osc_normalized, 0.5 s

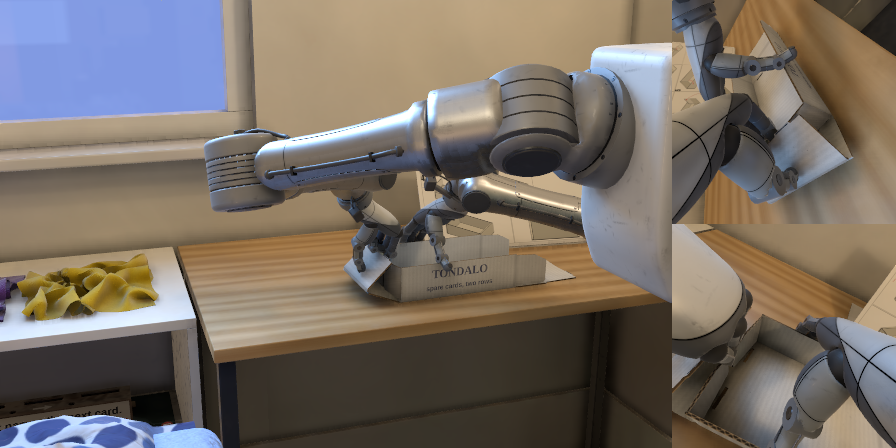R 658 125 809, -10 25 -96, 99 4 -9, 104, tips 6 -39 115, 26 136 118, 7 135 119, -11 139 112. L 652 231 817, 30 15 -94, -14 98 12, 3, tips 16 -33 131, 19 -57 129, 7 -47 74, -11 -44 66. Base. Camera -709 713 1305, 92 -28 -27, -29 -96 -1

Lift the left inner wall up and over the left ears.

[0.000, 0.000, 0.000, 0.000, 0.000, 0.000, -1.00, 0.000, 0.000, 0.000, 0.000, 0.005, -0.007, 0.000, 0.000, 0.000, 0.000, 0.000, 0.000, 0.001, 0.051, 0.057, -0.008, 0.007, 0.007, 0.87, -0.001, 0.014, -0.001, 0.000, -0.015, 0.000, 0.000, 0.000, 0.000, 0.000, 0.000, 0.000, 0.000, 0.000, 0.000]
